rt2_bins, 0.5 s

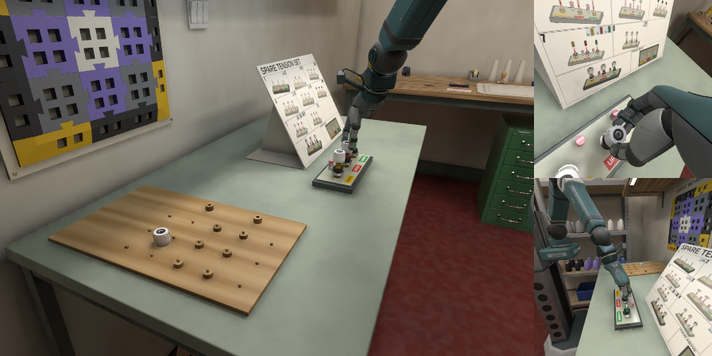R 415 -464 84, 13 28 -95, 22 -94 -25, 19, tips 9 30 123, 24 64 125, 6 64 125. Base. Camera 316 395 375, 32 -85 -42, -93 -36 0

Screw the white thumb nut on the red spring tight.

0 127 128 127 134 99 73 246 128 128 127 127 127 127 128 128 128 128 128 128
